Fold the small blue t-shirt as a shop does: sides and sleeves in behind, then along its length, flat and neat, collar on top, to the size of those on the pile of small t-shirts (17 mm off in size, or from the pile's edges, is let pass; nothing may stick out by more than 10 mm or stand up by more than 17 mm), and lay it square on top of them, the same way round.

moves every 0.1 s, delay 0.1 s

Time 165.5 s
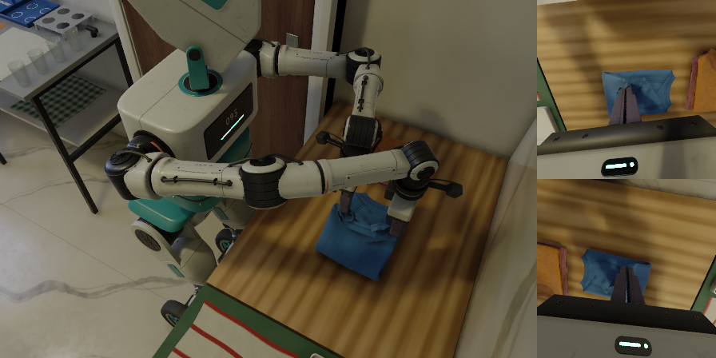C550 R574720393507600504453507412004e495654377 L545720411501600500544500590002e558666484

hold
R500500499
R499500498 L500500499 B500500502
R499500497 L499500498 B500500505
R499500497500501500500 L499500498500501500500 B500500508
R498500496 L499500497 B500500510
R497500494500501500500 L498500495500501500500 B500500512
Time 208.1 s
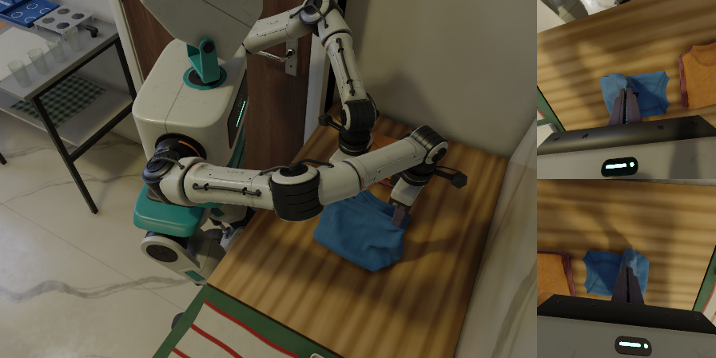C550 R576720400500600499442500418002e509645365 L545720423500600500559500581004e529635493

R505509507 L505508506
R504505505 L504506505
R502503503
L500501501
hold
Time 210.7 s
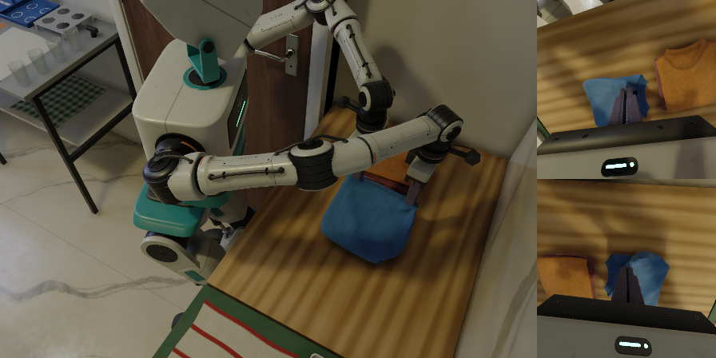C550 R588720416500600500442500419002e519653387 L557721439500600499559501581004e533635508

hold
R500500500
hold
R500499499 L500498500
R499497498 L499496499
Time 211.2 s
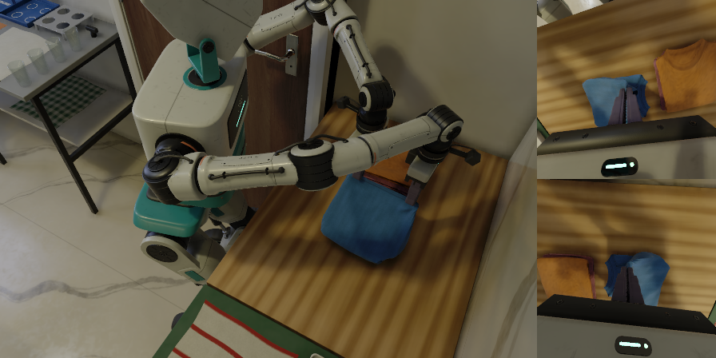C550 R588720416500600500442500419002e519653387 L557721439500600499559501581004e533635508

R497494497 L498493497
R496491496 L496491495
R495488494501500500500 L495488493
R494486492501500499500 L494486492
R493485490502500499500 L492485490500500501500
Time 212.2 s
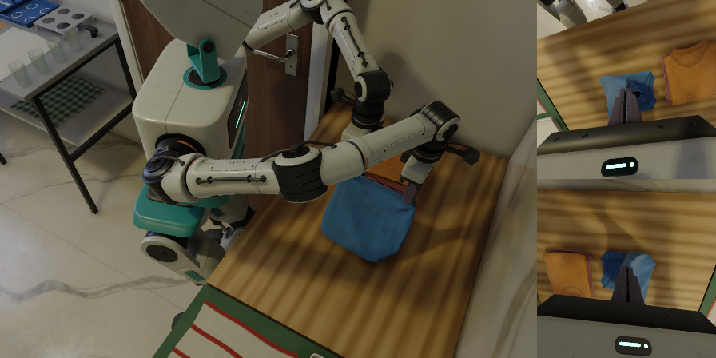C550 R581707407504600505442507419002e511642373 L550707430499600498559502581004e530631502

R489488485503500498500 L490488485499501501500e493494489
R489488484504500498500 L488488485499500501500
R489489484504500498500 L488489484
R488490483504500497500 L488491483499500501500
R487492483504500497500 L488492483498500501500
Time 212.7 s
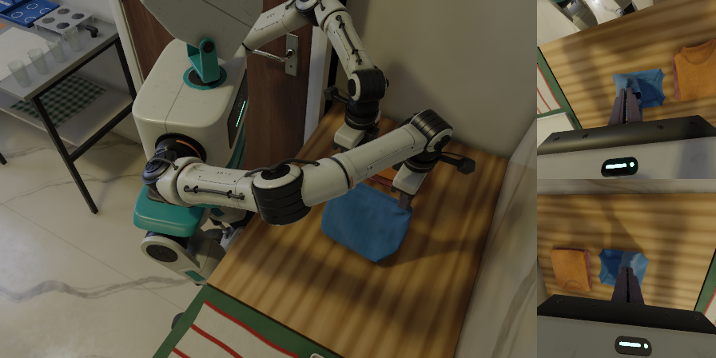C550 R575701399509599512443515419002e503639359 L544701421497600497559504580004e526629496

R488493483504500497500 L487493483
R488495483504500498500 L488495483
R488496483504500498500 L488496483499500501500
R488497484504500498500 L489497484e493499487
R490498486504500498500 L490499487
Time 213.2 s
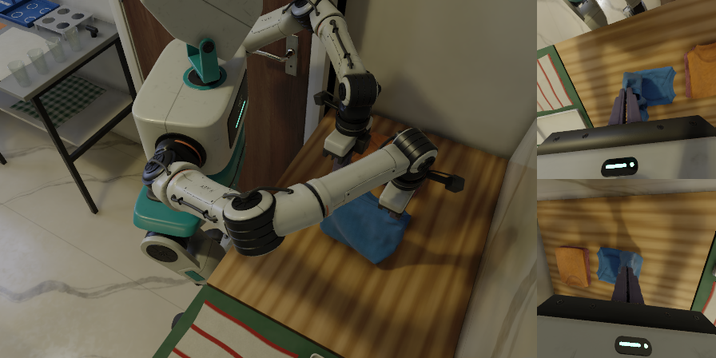C550 R568698389515597520444525421002e492640345 L537698412495600495559507580004e524629489

R492499489503500498500 L492499489
R495500492 L494500492
R497500496 L497500496
R498500499500500500500 L499500498
hold
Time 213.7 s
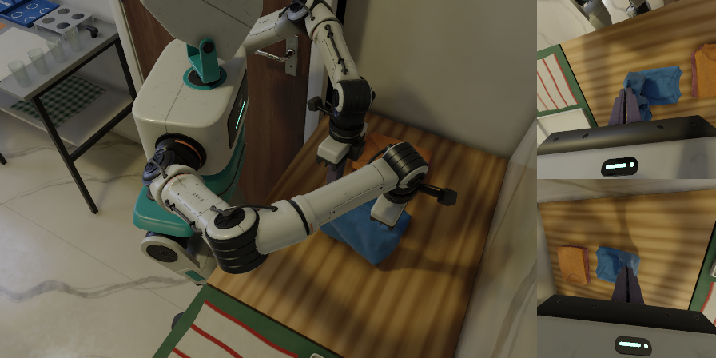C550 R565698385517596523445529422002e485642339 L534697407496600494559507580004e521629484

hold
hold
R501500500 L500500501
R501500501 B500500499
L501500501 B500500497
R501500502 L501500501 B500500496
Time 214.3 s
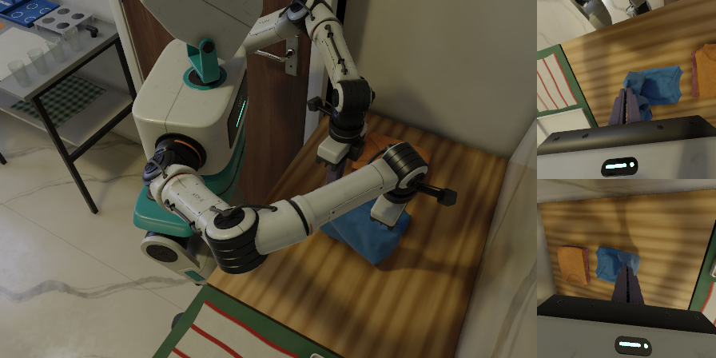C550 R565698385517596523445529422002e485642339 L534698407495600494559507580004e521629484

R502500503501499500500 L501500502500499500500 B500500494
R503500504 L501500503 B500500492
R503500504500499499500 L502500504500499500500 B500500491
R504500506500498499500 L503500505500498500500 B500500490
R505500508500498500500 L504499506500498500500 B500500488
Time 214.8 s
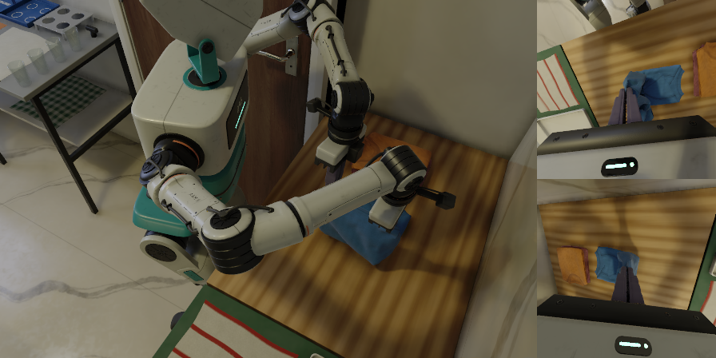C550 R564698383517596524444529423002e483642339 L533698406495600494560507579004e523629484

R505500509500498500500 L504500507500498500500 B500500486
R506500510500498500500 L504500507500498500500 B500500485
R507500511500498500500 L504500508500498500500 B500500483
R508500512500497500500 L505500510500497500500 B500500482
R508500513500497499500 L506500510500496500500 B500500481
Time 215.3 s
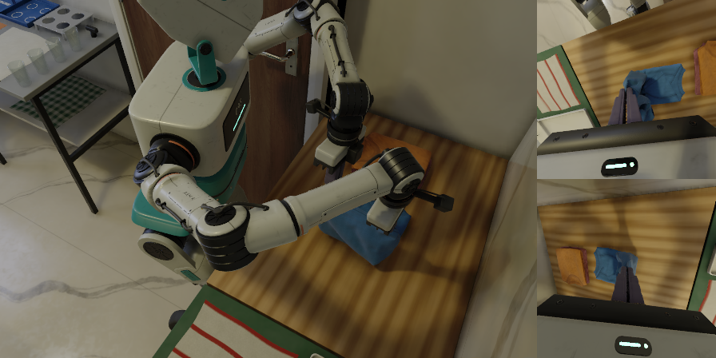C550 R563698382518596523443529423002e481641340 L533698405496600494561507579004e525628483

R509500515500497499500 L506500511500496500500e501495510 B500500481
R510500516500496500500 L506500512501497500500 B500500480
R510500517500496500500 L507499513500497500500 B500500479
R510500517500496500500 L508500513500496500500 B500500478
R511500518501496500500 L508500513500496500500 B500500477
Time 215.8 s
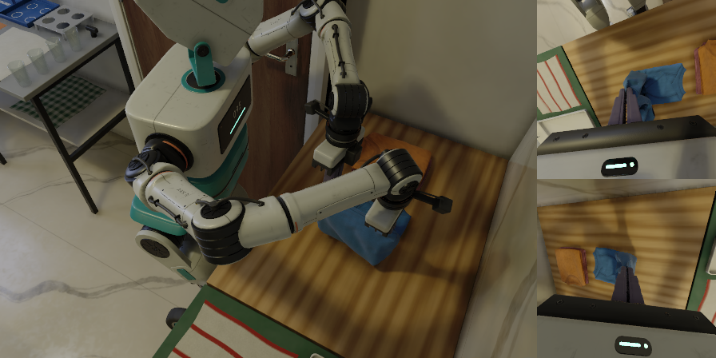C550 R562698381518596523442529424002e479641343 L532698404496600494562507578004e529626483

R511500518501496500500 L508500513500496501500 B500500476
R512500518500496499500 L507500514500495501500 B500500476
R512500519500495499500e514497514 L508500515501495500500 B500500476
R512500520500495500500 L509499515501495500500 B500500476
R513500520500495500500 L509500515500495500500e502495515 B500500476
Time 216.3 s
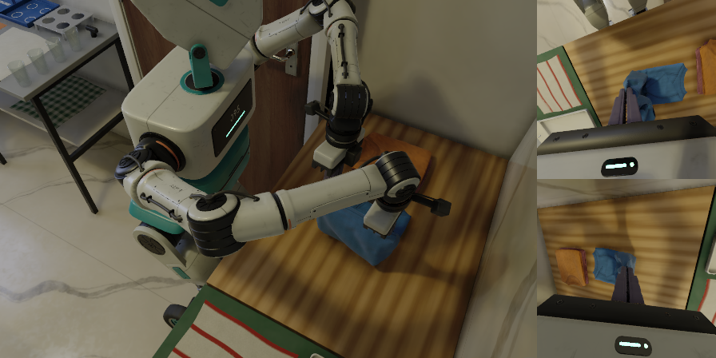C550 R562698380518596523442529424002e477641346 L532698404495600495562507578004e534625482

R513500521500495500500 L509500515500496500500e502495516 B500500477
R512500521500496499500 L508500515500496500500e503496515 B500500477
R512500520500496499500 L508500515500495500500 B500500477
R512500519500495500500 L508500515500495500500 B500500477
R512500519500495500500 L509500514500496500500 B500500478
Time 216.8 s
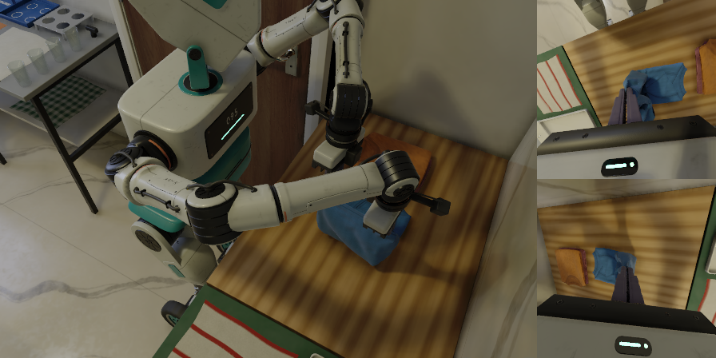C550 R562698380518596523442529424002e476642352 L532698404496600494562507578004e538623482

R512500519500496500500 L508500514501496500500 B500500478
R512500519500496500500 L508499514501496500500 B500500479
R511500518500496499500 L508500514500496500500 B500500480
R511500518500496499500 L508500513500495500500 B500500482
R511500517500496500500 L507500512500496500500e501497513 B500500483
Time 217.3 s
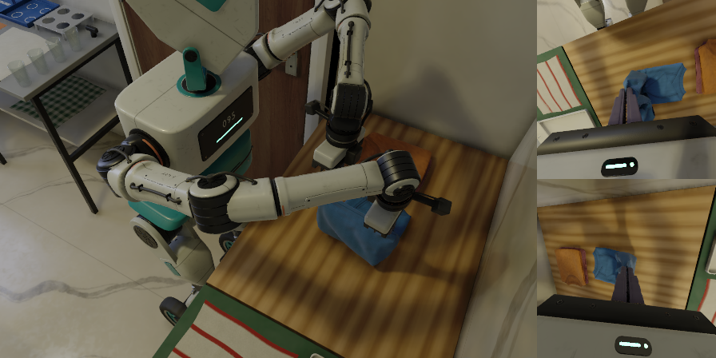C550 R562698381518596523442529424002e476643358 L532697404496600495562507578004e542622482

R510500515500496500500 L506500512500497500500e500497513 B500500484
R509500514500497500500 L506500511500497500500 B500500485
R509499513500497500500 L506500510500496500500 B500500486
R508500513500497500500 L506500510500497500500 B500500487
R507501512500498500500 L505500509501498500500 B500500489
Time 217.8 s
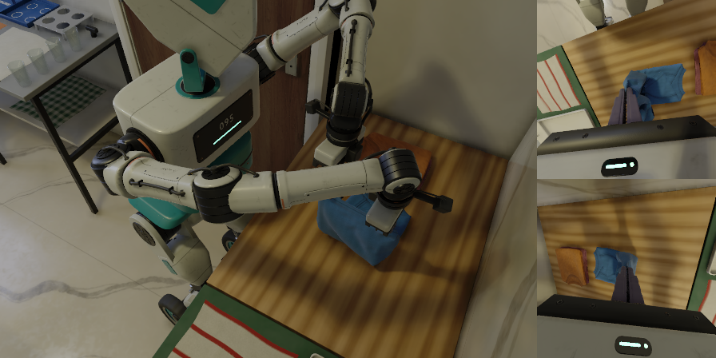C550 R563698382518596523443529423002e477645365 L533698405496600494561507579004e545621483

R507500510500498499500 L504499508501497500500 B500500491
R506500509500498499500 L504499507 B500500493
R505500508500498500500 L504500506500498500500 B500500494
R504500507500498500500 L503501505 B500500496
R503500505 L502500504500499500500 B500500498
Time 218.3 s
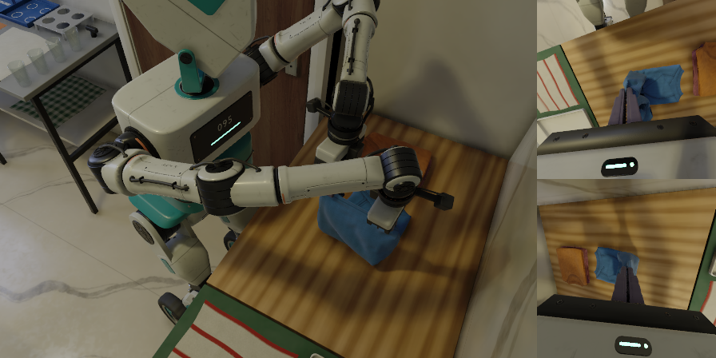C550 R564698383518596523444529423002e478647369 L533698406496600495560507580004e547621483

R503500504500499500500 L501500503
R502499503 L501500502500499501500
R501500502 L501500501
L500500501
hold
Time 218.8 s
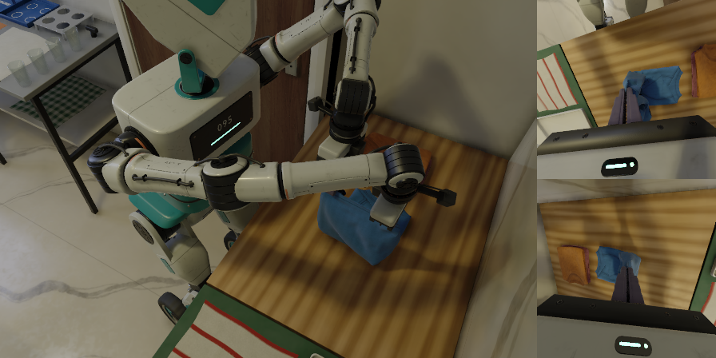C550 R565698385517596524445529422002e479648372 L534698407495600495559507580004e548622485

R501499500
hold
R500500501
hold
hold
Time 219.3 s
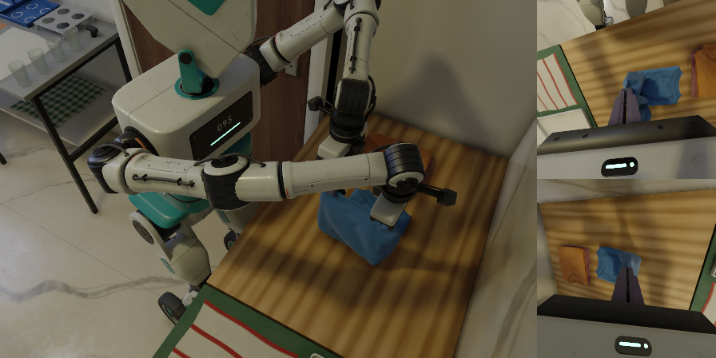C550 R565698385517596524445529422002e480648372 L534698407495600495559507580004e548622485

R500500500
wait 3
R499500498 L499500498
R497501496 L497501496
R495502494 L495502494501500499500
R494502492499500501500 L494503492
